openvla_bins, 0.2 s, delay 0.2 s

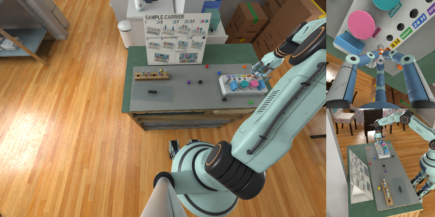R 602 -227 702, 0 36 93, -24 -91 35, 11, tips 0 -13 146, 11 6 146, -13 7 146. Base. Camera 1493, 0 -36 -93

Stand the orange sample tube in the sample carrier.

127 129 131 128 128 128 0 128 128 128 128 128 128 128 128 128 128 128 128
